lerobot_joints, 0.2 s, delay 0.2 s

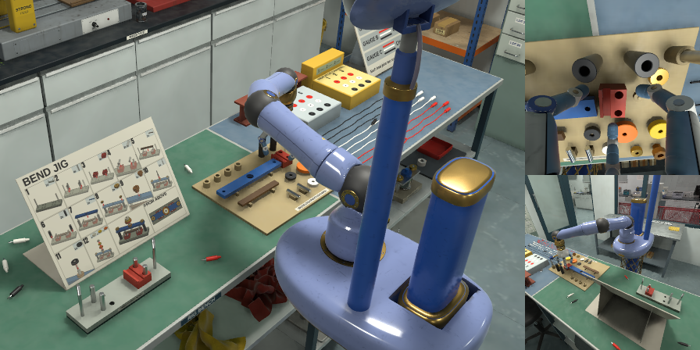R joints -1 77 -70 74 71 74 58, 542 -312 54, 0 -2 -100, -59 -81 2, 76, tips 0 -46 146, 40 23 146, -40 23 146. Torso joints 594. Base. Camera -541 1114 1218, 51 -64 -58, -75 -66 5
{"j1.pos": -1.2, "j2.pos": 76.9, "j3.pos": -69.7, "j4.pos": 74.1, "j5.pos": 70.8, "j6.pos": 73.6, "j7.pos": 58.3, "grip.pos": 54, "thumb_x.pos": 0.0, "thumb_y.pos": -46.2, "thumb_z.pos": 146.4, "index_x.pos": 40.1, "index_y.pos": 22.7, "index_z.pos": 146.2, "middle_x.pos": -39.7, "middle_y.pos": 23.4, "middle_z.pos": 146.3, "t1.pos": 594.4, "forward.pos": 0.0, "left.pos": 0.0, "turn_left.pos": 0.0}

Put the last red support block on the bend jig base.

{"j1.pos": -1.0, "j2.pos": 78.3, "j3.pos": -67.9, "j4.pos": 74.7, "j5.pos": 71.7, "j6.pos": 71.3, "j7.pos": 57.6, "grip.pos": 54, "thumb_x.pos": 0.0, "thumb_y.pos": -45.6, "thumb_z.pos": 146.6, "index_x.pos": 40.3, "index_y.pos": 22.9, "index_z.pos": 146.3, "middle_x.pos": -39.8, "middle_y.pos": 23.5, "middle_z.pos": 146.4, "t1.pos": 594.4, "forward.pos": 0.1, "left.pos": -0.2, "turn_left.pos": 0.0}
